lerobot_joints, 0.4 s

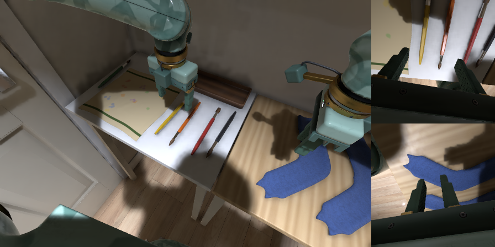R joints 104 41 -84 121 -125 118 142, 430 -149 942, 0 -1 -100, 98 -19 0, 26. L joints 128 34 -122 108 129 -81 71, 491 163 908, 0 0 -100, -29 -96 0, 81. Torso joints 233. Base. Head 19 54. Camera 181 24 1257, 55 19 -81, 33 -95 0
{"right_j1.pos": 104.3, "right_j2.pos": 40.9, "right_j3.pos": -84.2, "right_j4.pos": 120.9, "right_j5.pos": -125.1, "right_j6.pos": 117.9, "right_j7.pos": 141.5, "right_grip.pos": 24, "left_j1.pos": 128.1, "left_j2.pos": 34.2, "left_j3.pos": -121.7, "left_j4.pos": 108.0, "left_j5.pos": 129.1, "left_j6.pos": -81.0, "left_j7.pos": 71.0, "left_grip.pos": 74, "t1.pos": 233.4, "forward.pos": 0.0, "left.pos": 0.0, "turn_left.pos": 0.0, "pan.pos": 19.1, "tilt.pos": 54.0}

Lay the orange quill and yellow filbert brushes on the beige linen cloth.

{"right_j1.pos": 104.3, "right_j2.pos": 41.0, "right_j3.pos": -84.2, "right_j4.pos": 120.9, "right_j5.pos": -125.0, "right_j6.pos": 117.8, "right_j7.pos": 141.5, "right_grip.pos": 24, "left_j1.pos": 120.3, "left_j2.pos": 31.6, "left_j3.pos": -121.5, "left_j4.pos": 102.9, "left_j5.pos": 122.5, "left_j6.pos": -77.0, "left_j7.pos": 67.1, "left_grip.pos": 74, "t1.pos": 233.4, "forward.pos": 0.2, "left.pos": 0.0, "turn_left.pos": 0.0, "pan.pos": 19.1, "tilt.pos": 54.0}
